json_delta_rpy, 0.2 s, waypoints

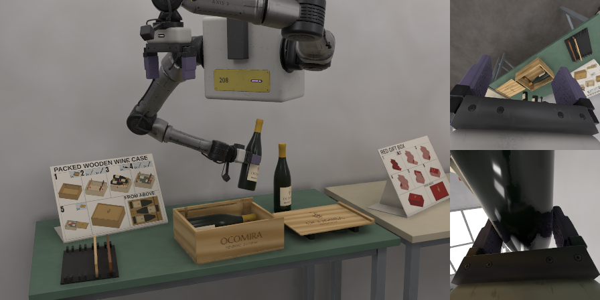R -300 -184 238, -86 38 -35, -37 -93 -9, 74. L 607 110 664, 0 0 -100, 0 -100 0, 94. Base. Camera 1602 873 748, -83 -52 -21, -52 85 -2

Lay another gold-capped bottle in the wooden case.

{"right": {"position": {"x": 41.4, "y": 14.5, "z": 19.5}, "rotation": {"roll": 0.6, "pitch": -7.5, "yaw": -5.1}, "grip": 0.69}, "left": {"position": {"x": -0.3, "y": 0.0, "z": -0.5}}}
